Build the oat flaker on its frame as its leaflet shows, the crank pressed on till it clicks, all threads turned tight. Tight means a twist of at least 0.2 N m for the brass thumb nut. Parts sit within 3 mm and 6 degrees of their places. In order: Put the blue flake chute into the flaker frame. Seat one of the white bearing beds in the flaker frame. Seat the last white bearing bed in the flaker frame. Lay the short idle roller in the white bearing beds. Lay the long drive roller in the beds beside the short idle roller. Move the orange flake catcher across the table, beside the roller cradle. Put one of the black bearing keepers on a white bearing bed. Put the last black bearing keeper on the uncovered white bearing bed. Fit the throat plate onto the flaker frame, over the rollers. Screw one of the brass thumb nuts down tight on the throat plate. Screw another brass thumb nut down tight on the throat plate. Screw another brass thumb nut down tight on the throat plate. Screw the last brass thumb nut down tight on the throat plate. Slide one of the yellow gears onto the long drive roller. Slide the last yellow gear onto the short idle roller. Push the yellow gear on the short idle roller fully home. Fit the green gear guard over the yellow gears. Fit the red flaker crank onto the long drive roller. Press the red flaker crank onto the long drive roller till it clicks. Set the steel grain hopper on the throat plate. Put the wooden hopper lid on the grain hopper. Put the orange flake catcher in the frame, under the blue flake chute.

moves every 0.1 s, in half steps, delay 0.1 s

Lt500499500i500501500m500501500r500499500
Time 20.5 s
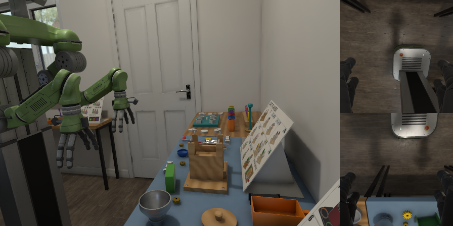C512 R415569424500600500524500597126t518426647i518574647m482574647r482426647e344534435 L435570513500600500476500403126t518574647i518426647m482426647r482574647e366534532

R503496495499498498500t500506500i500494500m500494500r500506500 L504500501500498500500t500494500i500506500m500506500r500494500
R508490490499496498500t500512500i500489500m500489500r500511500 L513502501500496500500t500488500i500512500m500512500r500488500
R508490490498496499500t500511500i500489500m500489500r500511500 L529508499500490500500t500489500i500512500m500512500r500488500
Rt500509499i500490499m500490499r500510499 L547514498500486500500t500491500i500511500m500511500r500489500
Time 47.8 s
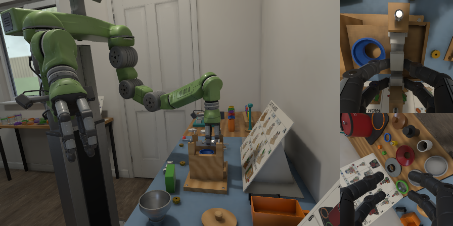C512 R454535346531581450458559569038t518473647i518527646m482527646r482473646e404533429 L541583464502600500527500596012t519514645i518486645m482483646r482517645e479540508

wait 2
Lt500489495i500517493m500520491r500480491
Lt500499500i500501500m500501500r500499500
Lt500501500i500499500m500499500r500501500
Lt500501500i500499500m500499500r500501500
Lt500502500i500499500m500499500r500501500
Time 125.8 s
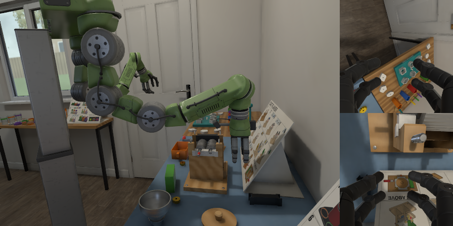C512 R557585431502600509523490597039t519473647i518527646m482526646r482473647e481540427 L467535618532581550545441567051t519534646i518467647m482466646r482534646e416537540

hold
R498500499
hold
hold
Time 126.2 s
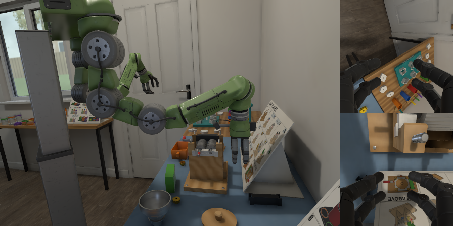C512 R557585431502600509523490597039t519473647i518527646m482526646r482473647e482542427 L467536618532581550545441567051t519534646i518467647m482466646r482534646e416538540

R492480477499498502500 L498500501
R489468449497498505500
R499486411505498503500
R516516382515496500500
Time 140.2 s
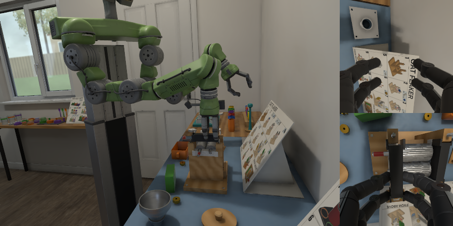C512 R534566440504599512526488596013t519486645i518515645m482517645r482483645e462520462 L592536522557581483577441476051t519534646i518467647m482466646r482534646e504539548

hold
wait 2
R496500501498500501500
R496502501
R496504501
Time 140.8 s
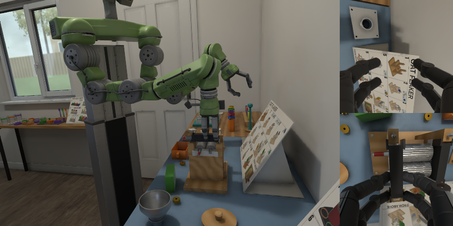C512 R534566440504599511526488596013t519486645i518515645m482517645r482483645e462520462 L592536522557581483577441476051t519534646i518467647m482466646r482534646e504539548

R496508499498500501500
R496512499
R496512499
R498510501
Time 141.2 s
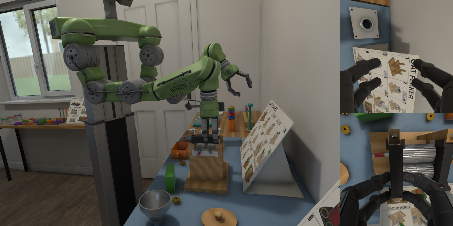C512 R534568440503599510526489596013t519486645i518515645m482517645r482483645e462521463 L592536522557581483577441476051t519534646i518467647m482466646r482534646e504539548

Rt500521490r500538476
hold
R496496499500500500500
hold
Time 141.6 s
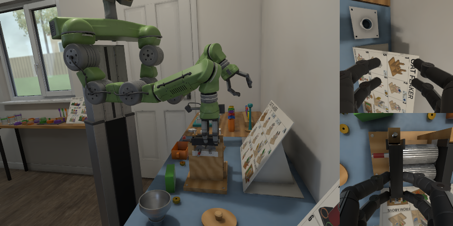C512 R534569440503599510526489596013t519486645i518514645m482517645r482483645e462522463 L592536522557581483577441476051t519534646i518467647m482466646r482534646e504539548

R498500499
R498508499
R496516499
R496522499
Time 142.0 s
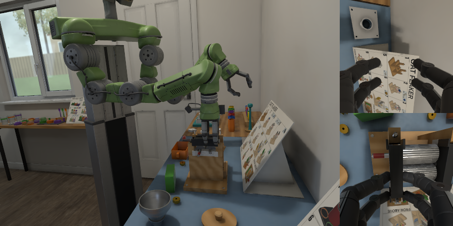C512 R534570440503599510526489596013t519486645i518515645m482517645r482483645e462522463 L592536522557581483577441476051t519534646i518467647m482466646r482534646e504539548

R496524499
R498516499
R498510499
hold
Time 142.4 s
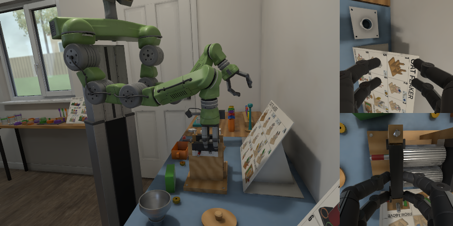C512 R534575440503599510526489596013t519486645i518515645m482517645r482483645e461525463 L592536522557581483577441476051t519534646i518467647m482466646r482534646e504539548

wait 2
Rt500511495i500484493m500480492r500521490
Rt500499500i500499500m500499500r500501500
Ri500501500m500501500r500499500
Rt500499500i500501500m500501500r500499500
Rt500499500i500501500m500501500r500499500
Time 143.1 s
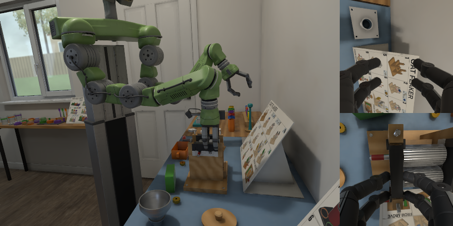C512 R534575440503599510526489596017t519484645i518517645m482520646r482481646e461525463 L592536522557581483577441476051t519534646i518467647m482466646r482534646e504539548

R496500499t500497500i500502500m500501500r500498500
Rt500494500i500506500m500505500r500495500
Rt500494501i500507501m500506501
Rt500495501r500497501
Rm500501501r500498501
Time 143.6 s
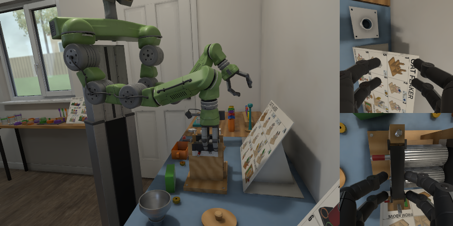C512 R534575439503599510526490596028t519479646i518522646m482524646r482477646e461525463 L592536522557581483577441476051t519534646i518467647m482466646r482534646e504539548

Rt500498500m500499500
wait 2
R498488499t500498500i500501500m500501500r500499500
R497474497
R495454495
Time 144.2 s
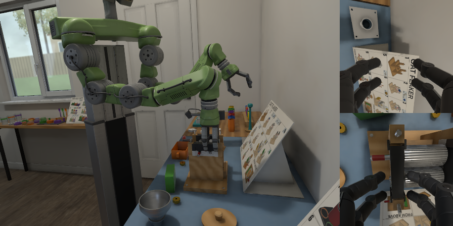C512 R534575439503599510526490596034t519475646i518525646m482525647r482475647e461525463 L592536522557581483577441476051t519534646i518467647m482466646r482534646e504539548

R495444495r500499500
R495448497
R495464497
hold
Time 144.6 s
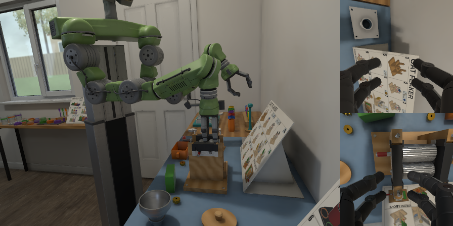C512 R533565438503599510526489596036t519474646i518526646m482526647r482474647e462520462 L592536522557581483577441476051t519534646i518467647m482466646r482534646e504539548

R498494499
R498498501
hold
hold
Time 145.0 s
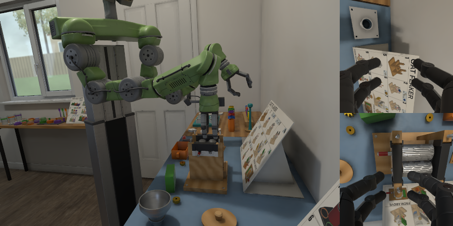C512 R533563438503599510526489596036t519474646i518526646m482526647r482474647e462518462 L592536522557581483577441476051t519534646i518467647m482466646r482534646e504539548

hold
hold
R496498501
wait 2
R486496493498498499500t500504500i500495500m500495500r500505500 L501508504501500504500t500504500i500495500m500496500r500504500
R473492484496496499500 L506522509502500508500
R453486469491492498500t500504500m500495500r500505500 L515544517504500514500i500496500
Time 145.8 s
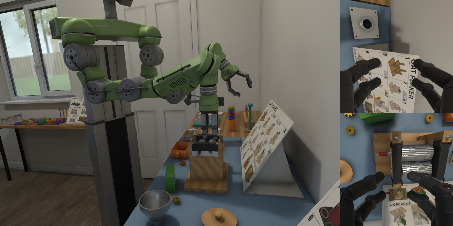C512 R533562438503599510526490596035t519474646i518525646m482525647r482475647e462518462 L592537522556581484578442476053t519535646i518466647m482466646r482535646e504539548

R434478455486490495500t499500500i500499500m500498500r500502499 L523564523506498521500
R416474439482486494500t500507498i500489497m500489497r500512496 L531584531508498529500
R404470432479484497500t500501500i500499500m500499500r500501500 L536598536509498533500
R398468428477484498500t500506498i500491497m500491497r500509497 L539606537509498535500
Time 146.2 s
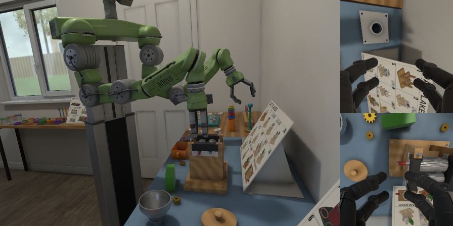C512 R521559429507600501519498598025t518479646i518520646m482519646r482481646e451520462 L597550527543589487586455474060t519538646i518462646m482463646r482538646e509539549

R398468428477484498500t500499502i500504502m500504502r500495502 L541608537511498534500
R396470426477484500500t500499501m500504501 L541608539511498532500
R396468426476482502500i500505502 L541608539511498532500
R396468426476484502500 L538606535510498530500
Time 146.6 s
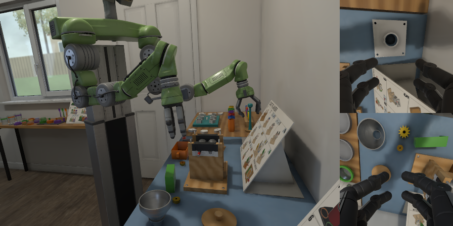C512 R500552414510598485507514599021t518481646i518518646m482518646r482482646e437522464 L605573534519598494594480473060t519538646i518462646m482463646r482538646e521536549

R396468426476484502500 L530600529509498525500
R396470426476484502500 L517582518504500514500
R396470426476484502500 L504558507501500504500
R394470427474484503500 L498530501
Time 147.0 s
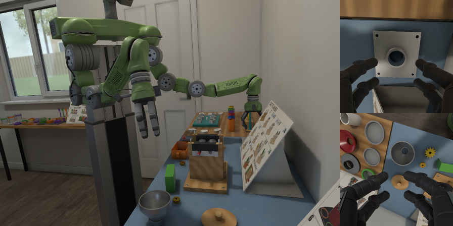C512 R480545398513595470495531595024t518480646i518520647m482520646r482480647e425524466 L612594541499600500596501473060t519538646i518462646m482463646r482538646e535532550

R394470427474486503500
R396468426474486505500
R398470428474486505500
R408474435476488504500
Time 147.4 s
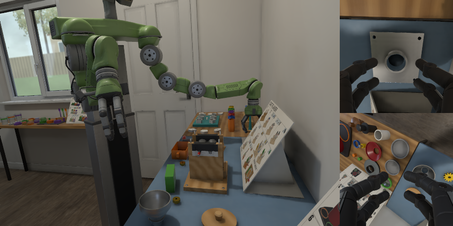C512 R458539383515588456485547587024t518480646i518520647m482520646r482480647e417527466 L612598541499600500596500473060t519538646i518462646m482463646r482538646e535533550

R424478446481490505500
R447482462486494504500
R465490476490496503500
R481494491
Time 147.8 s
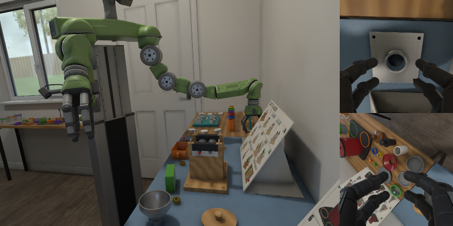C512 R443534371517582445477557579024t518480646i518520647m482520646r482480647e413528464 L612598541500600500596500473060t519538646i518462646m482463646r482538646e535533550

hold
hold
R498500501
hold
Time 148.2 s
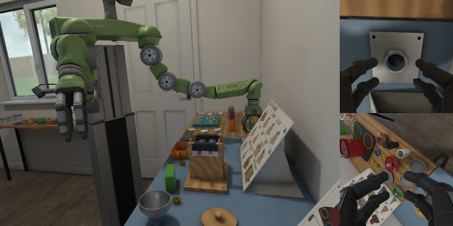C512 R441533370517581444476559577024t518480646i518520647m482520646r482480647e412529464 L612598541500600500596500473060t519538646i518462646m482463646r482538646e535533550

hold
R498500501 L496496499
L495496497
hold
hold
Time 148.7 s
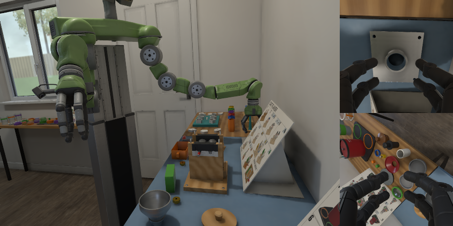C512 R441534369517581444476559577024t518480646i518520647m482520646r482480647e412529464 L612598540500600500596500473060t519538646i518462646m482463646r482538646e535533550

hold
L498520501
L498540501
L496552501502500499500
R498500501 L496548501t500497500i500503500m500503500r500497500
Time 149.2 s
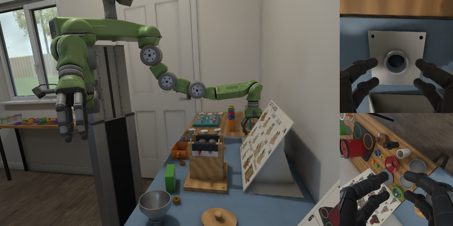C512 R441534369517581444476559577024t518480646i518520647m482520646r482480647e412529464 L612602540500600500596500473060t519538646i518462646m482463646r482538646e535534550

L496538501t500492500i500508500m500508500r500492500
L498524501t500488500i500512500m500512500r500488500
L499510502499500498500t500489500i500512500m500511500r500488500
Lt500496500i500507499m500507499r500494500
